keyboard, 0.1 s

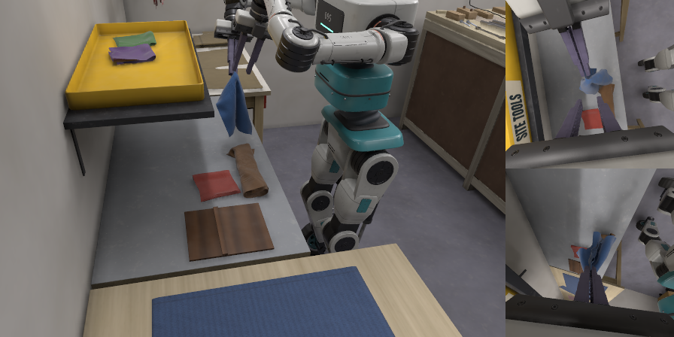R -60 481 1289, -1 77 -64, 96 17 20, 3. L -28 439 1210, -31 95 8, 94 29 20, 36. Base. Camera 756, 1 56 83, 100 -1 0

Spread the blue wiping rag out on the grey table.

R> a4 w4 i1 z3 L> d2 s5
